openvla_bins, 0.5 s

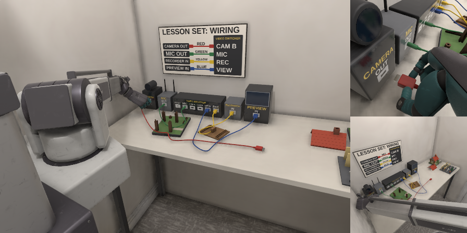R -182 -62 1465, 14 56 81, 95 15 -27, 1, tips 18 32 103, 18 64 105, 7 33 70, -8 29 64, -17 31 56. Base. Camera 596, -8 -90 -43

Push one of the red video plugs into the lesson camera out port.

129 130 132 129 128 128 0 128 128 128 128 128 128 128 128 128 128 128 128 128 128 128 128 128 128
